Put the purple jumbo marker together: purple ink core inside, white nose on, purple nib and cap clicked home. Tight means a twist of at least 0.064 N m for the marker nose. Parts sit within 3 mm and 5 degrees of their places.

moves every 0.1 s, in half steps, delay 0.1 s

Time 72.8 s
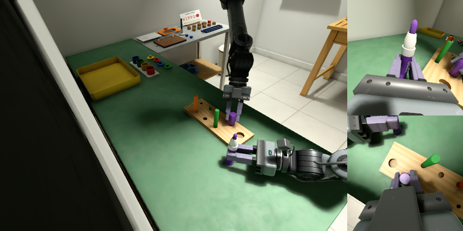C542 R549621373484585450404500529026e565536483 L536620336407514535535500594025e645551329

R500494500
R500480500
R499454492
R496436483498500502500
R491424467496500504500
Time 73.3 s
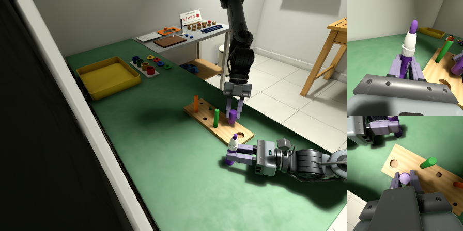C542 R549616373485585450404500529026e565535484 L536620336407514535535500594025e645551329

R489418453495500506500
R486418438497500506500
R485424430495500506500
R482432422495498508500
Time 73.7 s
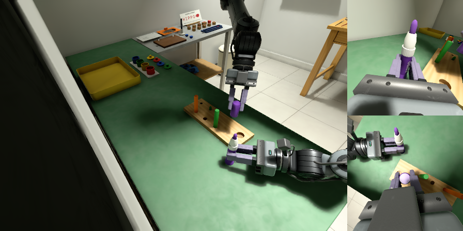C542 R546599363482583448404497529026e564538481 L536620336407514535535500594025e645551329

R481444418495498508500
R481462412495500506500
R481482414495500506500
R485508430495500506500
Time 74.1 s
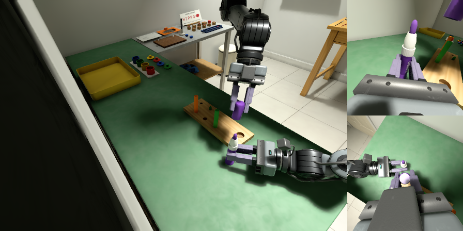C542 R542587345478581445404493529026e562546465 L536620336407514535535500594025e645551329

R489530453
R494544477
R499546494
R502538502
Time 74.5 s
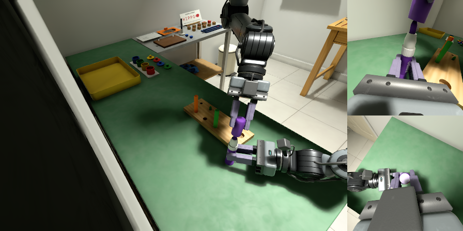C542 R539592334476579444405492529026e562549454 L536620336407514535535500594025e645551329

R502524502
R500510500
R500504500
hold
